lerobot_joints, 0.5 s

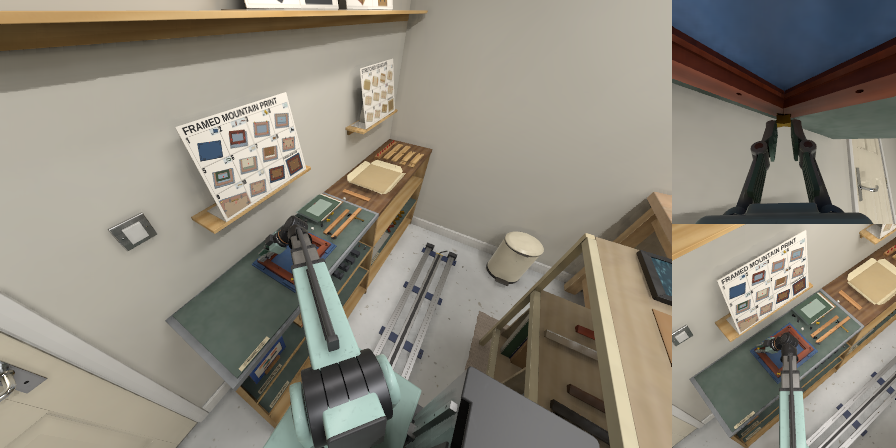R joints 40 79 65 65 46 -72 82, 625 -275 63, 57 41 -71, -69 71 -14, 17. Torso joints 664. Base. Head -56 42. Camera 1 100 841, 41 -62 -67, -83 -55 0
{"j1.pos": 39.6, "j2.pos": 79.3, "j3.pos": 64.6, "j4.pos": 64.6, "j5.pos": 45.5, "j6.pos": -72.3, "j7.pos": 81.5, "grip.pos": 18, "t1.pos": 664.0, "forward.pos": 0.0, "left.pos": 0.0, "turn_left.pos": 0.0, "pan.pos": -56.5, "tilt.pos": 42.1}

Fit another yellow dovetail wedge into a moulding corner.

{"j1.pos": 39.8, "j2.pos": 79.8, "j3.pos": 77.2, "j4.pos": 77.2, "j5.pos": 44.5, "j6.pos": -78.8, "j7.pos": 86.3, "grip.pos": 0, "t1.pos": 664.0, "forward.pos": 0.0, "left.pos": -0.2, "turn_left.pos": 0.0, "pan.pos": -56.4, "tilt.pos": 42.1}
